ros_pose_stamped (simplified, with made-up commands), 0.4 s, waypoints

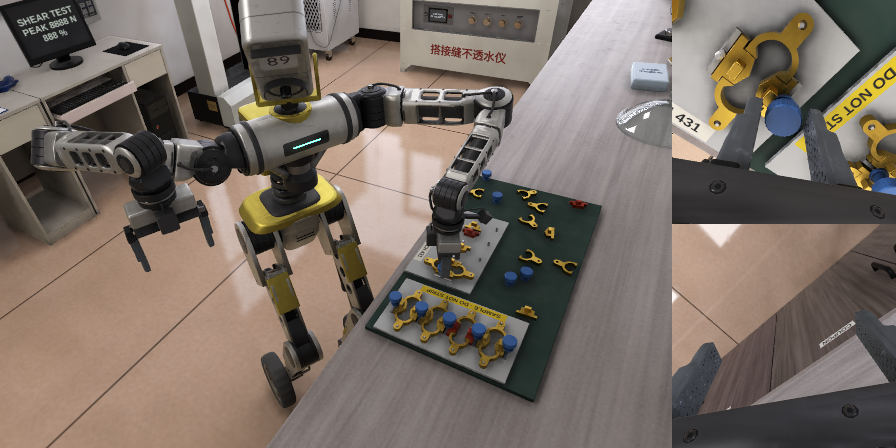R 292 -362 297, 0 0 -100, 0 100 0, 110. L 413 178 60, 0 0 -100, 84 -55 0, 35. Base. Camera 1043 -392 881, -70 34 -63, 49 87 -8
right_pose: {position: {x: 0.2923, y: -0.3619, z: 0.2968}, orientation: {x: -0.001, y: -1.000, z: 0.001, w: 0.000}}
right_gripper: {position: 0.1100}
left_pose: {position: {x: 0.4132, y: 0.1783, z: 0.0599}, orientation: {x: 0.880, y: 0.475, z: -0.001, w: 0.000}}
left_gripper: {position: 0.0352}
base: {forward: 0.0000, left: 0.0000, turn_left: 0.000}

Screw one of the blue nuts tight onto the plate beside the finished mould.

right_pose: {position: {x: 0.2926, y: -0.3617, z: 0.2968}, orientation: {x: -0.001, y: -1.000, z: 0.001, w: 0.000}}
left_pose: {position: {x: 0.4130, y: 0.1788, z: 0.0604}, orientation: {x: 0.881, y: 0.474, z: -0.001, w: 0.000}}
left_gripper: {position: 0.0002}
